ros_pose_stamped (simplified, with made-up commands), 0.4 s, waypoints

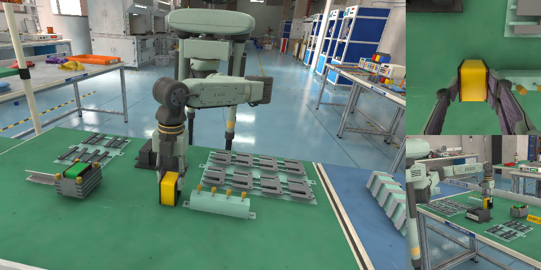R 788 18 68, 0 0 -100, -1 100 0, 46. Base. Camera 1325 186 466, -90 -14 -42, -18 98 6
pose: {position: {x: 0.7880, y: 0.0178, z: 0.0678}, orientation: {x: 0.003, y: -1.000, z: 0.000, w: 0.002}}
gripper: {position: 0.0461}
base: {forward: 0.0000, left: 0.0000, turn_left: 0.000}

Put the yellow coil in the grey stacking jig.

pose: {position: {x: 0.7711, y: 0.0085, z: 0.1062}, orientation: {x: 0.003, y: -1.000, z: 0.000, w: 0.002}}
gripper: {position: 0.0373}
